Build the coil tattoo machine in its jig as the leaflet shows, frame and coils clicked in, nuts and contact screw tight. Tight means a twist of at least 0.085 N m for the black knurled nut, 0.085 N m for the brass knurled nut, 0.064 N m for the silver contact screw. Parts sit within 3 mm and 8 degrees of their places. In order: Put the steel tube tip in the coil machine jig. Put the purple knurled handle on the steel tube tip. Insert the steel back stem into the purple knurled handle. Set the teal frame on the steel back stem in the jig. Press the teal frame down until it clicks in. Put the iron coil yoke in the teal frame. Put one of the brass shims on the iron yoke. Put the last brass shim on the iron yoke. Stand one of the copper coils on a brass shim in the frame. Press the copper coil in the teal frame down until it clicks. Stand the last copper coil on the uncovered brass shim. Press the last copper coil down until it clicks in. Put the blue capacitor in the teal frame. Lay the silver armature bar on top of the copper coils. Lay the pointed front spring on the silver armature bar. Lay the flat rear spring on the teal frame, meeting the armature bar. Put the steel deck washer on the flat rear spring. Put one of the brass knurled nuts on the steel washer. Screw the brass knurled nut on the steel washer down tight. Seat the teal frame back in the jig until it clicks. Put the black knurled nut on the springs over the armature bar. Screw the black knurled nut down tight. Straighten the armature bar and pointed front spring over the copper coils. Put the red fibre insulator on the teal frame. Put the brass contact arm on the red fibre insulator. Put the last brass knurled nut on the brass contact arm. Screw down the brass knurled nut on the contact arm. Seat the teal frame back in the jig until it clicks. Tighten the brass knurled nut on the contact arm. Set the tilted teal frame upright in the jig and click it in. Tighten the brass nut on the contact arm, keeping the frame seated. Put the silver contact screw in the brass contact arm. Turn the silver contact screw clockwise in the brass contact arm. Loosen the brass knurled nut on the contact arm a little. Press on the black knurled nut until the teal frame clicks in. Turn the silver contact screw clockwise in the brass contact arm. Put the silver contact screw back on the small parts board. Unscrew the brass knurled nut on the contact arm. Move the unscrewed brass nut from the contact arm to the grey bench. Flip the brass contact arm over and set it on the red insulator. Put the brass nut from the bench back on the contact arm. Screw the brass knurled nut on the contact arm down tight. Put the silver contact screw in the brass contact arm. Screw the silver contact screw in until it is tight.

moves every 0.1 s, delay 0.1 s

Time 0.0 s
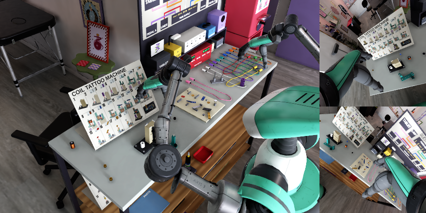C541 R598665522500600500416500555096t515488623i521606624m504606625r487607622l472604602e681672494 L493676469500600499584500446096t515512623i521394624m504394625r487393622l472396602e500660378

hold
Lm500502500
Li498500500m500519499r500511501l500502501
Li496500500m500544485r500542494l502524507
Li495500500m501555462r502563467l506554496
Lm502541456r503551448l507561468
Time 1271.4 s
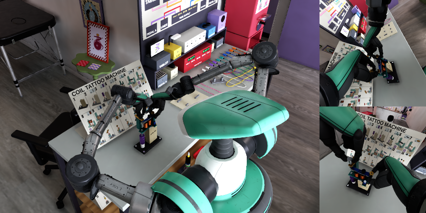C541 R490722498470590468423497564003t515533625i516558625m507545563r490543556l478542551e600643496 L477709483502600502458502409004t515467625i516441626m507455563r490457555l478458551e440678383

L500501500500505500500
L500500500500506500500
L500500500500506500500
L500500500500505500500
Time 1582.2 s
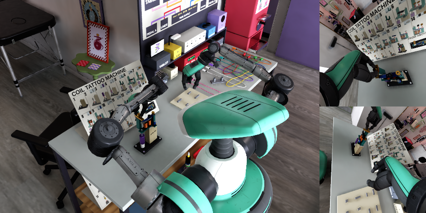C541 R534707531501600499402500480014t515526625i515568625m506543574r490540566l479539559e625682499 L473710487500600499590500457003t516466624i516441626m507456567r490458560l479459554e457657400

hold
hold
Lt500497499
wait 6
L500499499
L500498499
L500497499
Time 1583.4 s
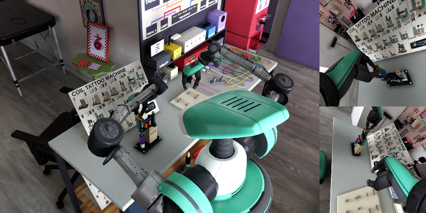C541 R534707531501600499402500480014t515526625i515568625m506543574r490540566l479539559e625682499 L473709487500600499590500457002t516465624i516441626m507456568r490458560l478460555e457657400

L500496499
L500496500
L500496500
L500497500i500501500
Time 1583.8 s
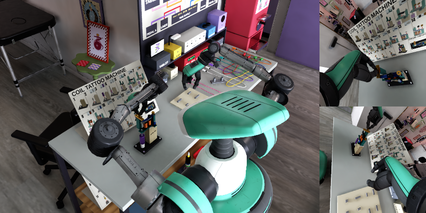C541 R534707531501600499402500480014t515526625i515568625m506543574r490540566l479539559e625682499 L473708487500600499590500457000t516463623i517445624m507456568r490458560l478460555e457656400

L500497500t499504501i499496501m500500503r500501503l501500502
Lt499499501i500501501m500500507r500501506l500501505
Li500502501r500501505l500501504
hold
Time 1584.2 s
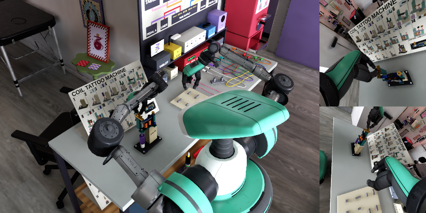C541 R534707531501600499402500480014t515526625i515568625m506543574r490540566l479539559e625682499 L473707487500600499590500457000t515465624i516443625m507456571r490459563l479461557e457656400

Lt500496500i500505500
L500500500500502500500t500506500i499493500
L500500500500506500500t500508500i499490499
L500500499500511500500t500508500
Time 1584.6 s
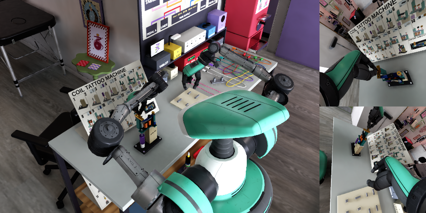C541 R534707531501600499402500480014t515526625i515568625m506543574r490540566l479539559e625682499 L473707487500600499590500456000t515462624i516446626m507456574r490460566l478461559e457656400

L500499499500514500500i499495500
L500500499500516500500
L499500500500517500500
L500500500500517500500
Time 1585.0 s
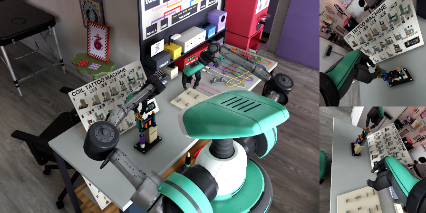C541 R534707531501600499402500480014t515526625i515568625m506543574r490540566l479539559e625682499 L473707487500600499581500441008t515469624i515437625m507456575r490460566l478461559e454657396

L500500500501516500500
L500500500501516499500e491504488
L500500500500517499500
L500500500500517500500
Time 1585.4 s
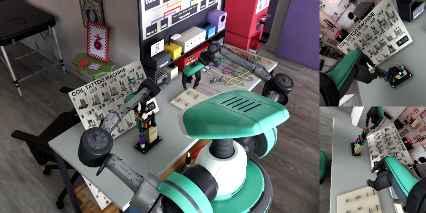C541 R534707531501600499402500480014t515526625i515568625m506543574r490540566l479539559e625683499 L473708487500600500563500422008t515470624i515437625m507456575r490460566l478461559e449660391

L500500500500517500500
L500500500500516500500
L500499499500516500500
L500500499500517500500
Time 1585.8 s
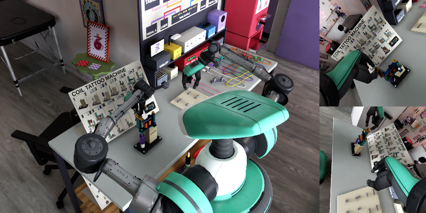C541 R534707531501600499402500480014t515526625i515568625m506543574r490540566l479539559e625683499 L473708487500600499545499411008t515470624i515437625m507456575r490460566l478461559e447662388

L500500499501517499500e494506492
L500500500501517499500
L500499500500516500500
L500500500500516500500
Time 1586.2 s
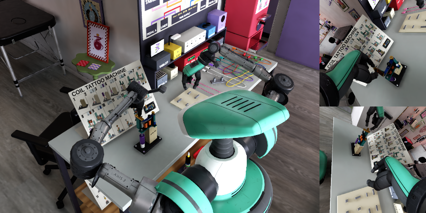C541 R534707531501600499402500480014t515526625i515568625m506543574r490540566l479539559e625682499 L473708487500600500520500402008t515470624i515437625m507456575r490460566l478461559e444666385

L500500500500517500500
L499501500500517500500
L499500500500517499500
L500500500500516499500
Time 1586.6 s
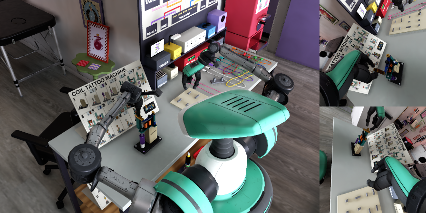C541 R534707531501600499402500480014t515526625i515568625m506543574r490540566l479539559e625682499 L473708487500600499500499400008t515470624i515437625m507456575r490460566l478461559e443669384

L500500499500516500500
L500500500500517500500
L500500500500517500500e500507504
L500500500500517500500
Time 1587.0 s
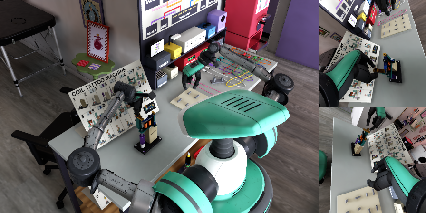C541 R534707531501600499402500480014t515526625i515568625m506543574r490540566l479539559e625682499 L473708487500600499477499403008t515470624i515437625m507456575r490460566l478461559e442673385

L500500500500516500500
L500500500500517499500
L500500499500517500500
L500500499500517500500
